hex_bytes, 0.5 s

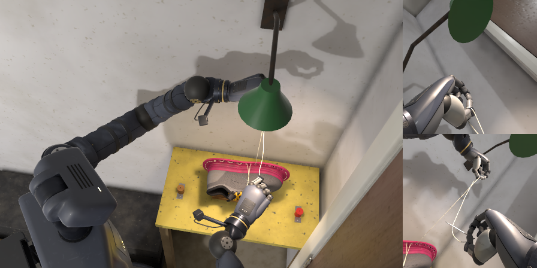R 184 1082 530, 48 63 61, 33 -78 53, 0, tips 18 39 106, 20 51 108, 7 45 63, -10 43 56, -22 41 51. L 215 866 659, 85 50 -15, -49 87 9, 0, tips 17 -42 107, 19 -51 108, 7 -45 63, -10 -43 56, -22 -42 51. Base. Camera 1487, 1 83 55, 100 -1 0

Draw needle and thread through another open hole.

678B174C281E9AEC0EFFF80080080080080080080080080080080080080080080082386182C7128037FCFEF800800800800800800800800800800800800800800800800800800
